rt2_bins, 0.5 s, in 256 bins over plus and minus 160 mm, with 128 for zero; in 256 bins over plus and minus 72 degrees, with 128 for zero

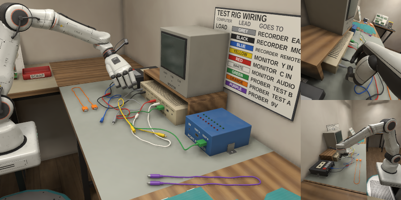R 658 29 52, 34 -10 -94, -5 -100 8, 5, tips 24 47 155, 25 87 157, 9 62 105, -14 58 92, -30 56 85. Base. Camera 223 -1093 519, 39 83 -40, 90 -43 0

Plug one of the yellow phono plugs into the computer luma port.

0 88 60 144 133 128 78 245 128 128 128 128 128 128 128 128 128 128 127 129 128 128 128 128 128 128
